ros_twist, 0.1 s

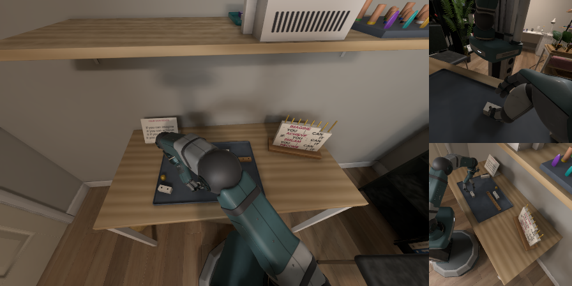R 257 399 829, 30 -47 -83, -86 -51 -2, 35, tips 15 21 124, 24 72 125, 6 71 125. Base. Head 26 49. Camera 11 207 1437, 60 28 -75, 43 -90 0

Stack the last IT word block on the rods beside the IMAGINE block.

twist: {linear: {x: -0.002, y: 0.003, z: -0.022}, angular: {x: 0.00, y: 0.00, z: 0.00}}
gripper: {position: 0.035}
thumb: {thumb_x: 0.000, thumb_y: 0.000, thumb_z: 0.000}
index: {index_x: 0.000, index_y: 0.000, index_z: 0.000}
middle: {middle_x: 0.000, middle_y: 0.000, middle_z: 0.000}
cmd_vel: {linear: {x: 0.000, y: 0.000}, angular: {z: 0.00}}
head: {pan: 0.00, tilt: 0.00}
